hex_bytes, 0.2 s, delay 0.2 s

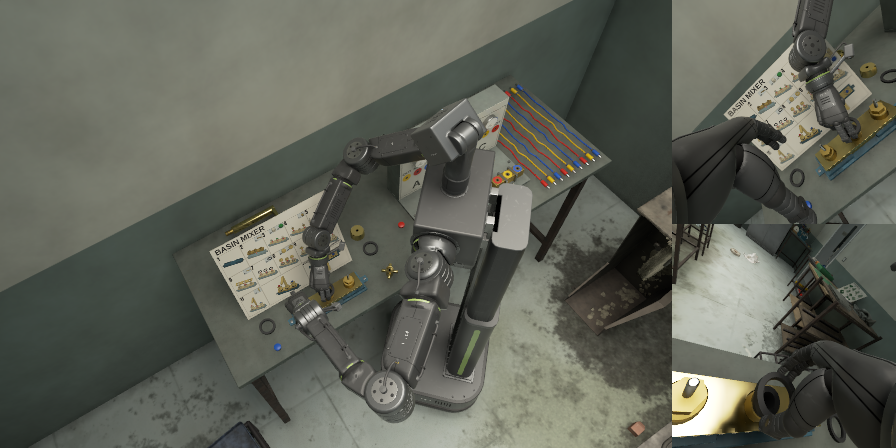R -159 1595 724, 1 100 0, 1 0 -100, 48, tips 13 8 105, 20 68 105, 5 70 105, -9 35 47, -18 35 43. L -202 1419 580, -1 100 0, 51 1 -86, 79, tips 12 7 104, 20 -85 105, 6 -85 105, -8 -34 55, -18 -33 50. Base. Camera 1692, -7 85 52, 100 8 0

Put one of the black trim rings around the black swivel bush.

80080080080080080095A800800800800800800800800800800800800800800800800800800800800800051800800800800800800800800800800800800800800800800800800
